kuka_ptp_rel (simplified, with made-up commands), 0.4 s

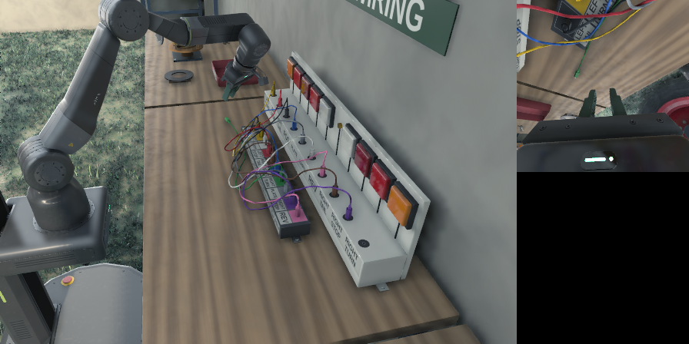R joints -21 46 49 27 96 70, 595 251 953, -32 35 -88, -74 -67 1, 24. Torso joints 343. Base. Camera 407 -982 1520, 19 79 -58, 97 -23 0

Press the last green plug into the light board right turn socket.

PTP_REL {A1 -0.86, A2 4.29, A3 6.41, A4 16.36, A5 -17.74, A6 9.66}
